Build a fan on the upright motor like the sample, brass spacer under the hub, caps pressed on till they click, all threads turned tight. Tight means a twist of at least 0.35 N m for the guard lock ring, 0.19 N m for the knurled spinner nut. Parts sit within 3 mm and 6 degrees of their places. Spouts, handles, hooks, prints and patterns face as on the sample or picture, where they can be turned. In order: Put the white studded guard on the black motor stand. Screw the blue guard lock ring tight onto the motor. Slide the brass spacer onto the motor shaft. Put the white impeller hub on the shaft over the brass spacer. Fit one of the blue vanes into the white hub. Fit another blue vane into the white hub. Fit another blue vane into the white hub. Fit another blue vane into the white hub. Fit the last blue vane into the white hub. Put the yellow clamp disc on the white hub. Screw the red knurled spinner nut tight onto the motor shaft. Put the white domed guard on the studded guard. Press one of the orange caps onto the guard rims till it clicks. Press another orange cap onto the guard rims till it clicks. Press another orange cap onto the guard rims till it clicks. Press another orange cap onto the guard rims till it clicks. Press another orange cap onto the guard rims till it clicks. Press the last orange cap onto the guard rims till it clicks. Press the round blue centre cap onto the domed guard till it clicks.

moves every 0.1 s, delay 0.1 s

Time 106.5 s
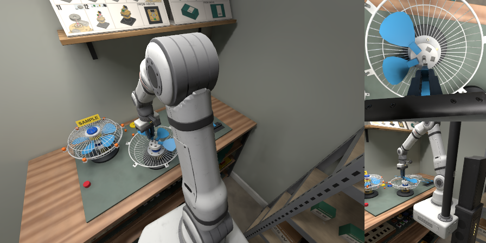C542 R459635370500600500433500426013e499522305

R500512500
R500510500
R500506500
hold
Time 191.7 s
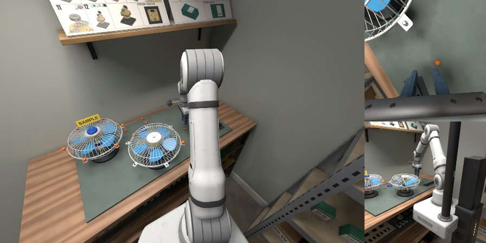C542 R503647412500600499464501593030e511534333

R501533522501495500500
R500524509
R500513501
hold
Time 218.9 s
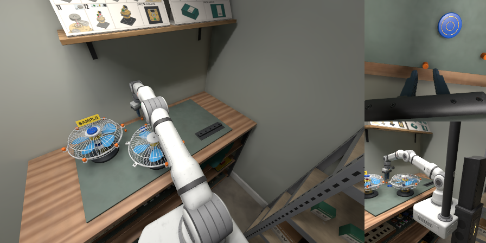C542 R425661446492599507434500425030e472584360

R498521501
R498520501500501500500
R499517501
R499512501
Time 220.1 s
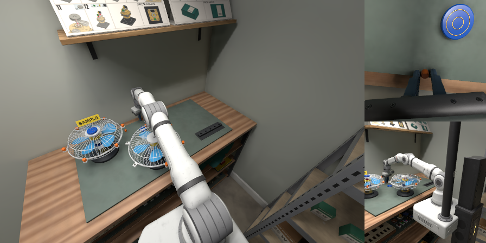C542 R424672446492599507433500425017e471591362

hold
hold
hold
R501490499
R502479496500499500500
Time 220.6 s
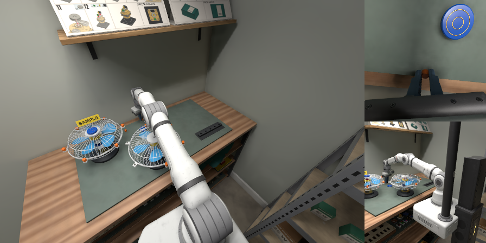C542 R424671446492599507433500425014e471591362

R503470485500496500500
R503468471500493500500
R503468456500490500500
R503472446499487500500
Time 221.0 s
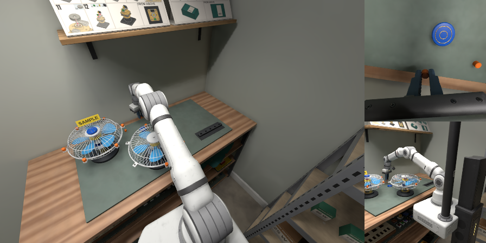C542 R425659438492599507439501421014e472577357

R503475442499485500500
R502476440499485499500
R502475440500485499500
R502475440500485500500
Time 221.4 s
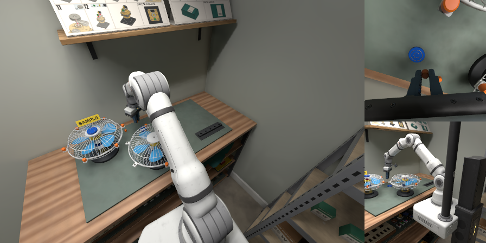C542 R426648413491599505457501410014e476552341

R502476440499485500500
R502476441499484500500
R502476441499484499500
R502477442499485499500
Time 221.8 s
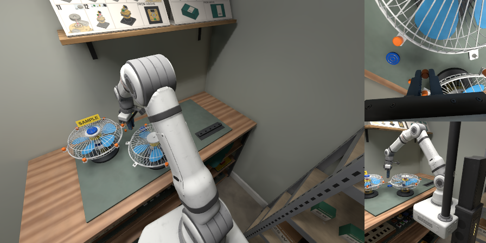C542 R427638388489599503479501402014e481535323

R502481447499487500500
R501487455499489500500
R500499472499493500500
R500509487499496500500
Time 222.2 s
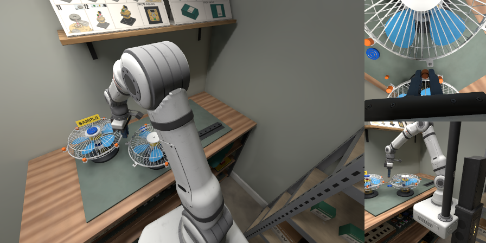C542 R428631367489599501497501400014e488525308

R500509497
hold
hold
hold
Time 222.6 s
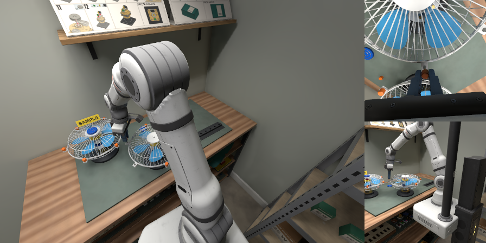C542 R428634365489599500499500400014e488525307

R499505501
R499511501
R499514501501500499500
R499514500
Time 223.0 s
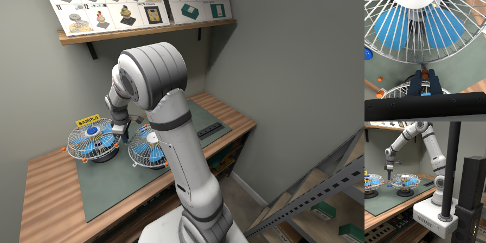C542 R428637366489599500499500400014e487526308

R500511499500500500500
R500509500
R500509500
R500512500
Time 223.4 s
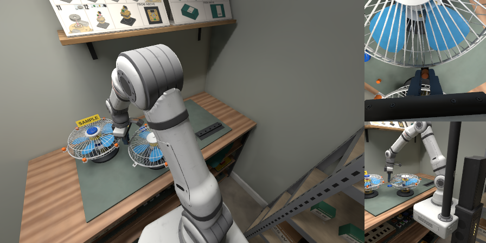C542 R427640366489599501499501400014e485527310

R500513500
hold
hold
R500508500
R500505500
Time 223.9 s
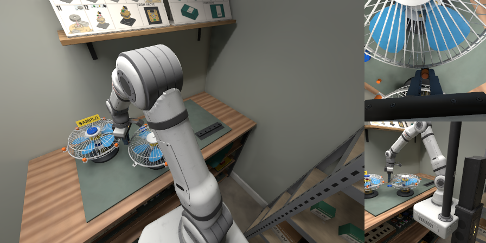C542 R427640366489599501499501400014e484527311

R500501500
R500499500
R499498500
hold
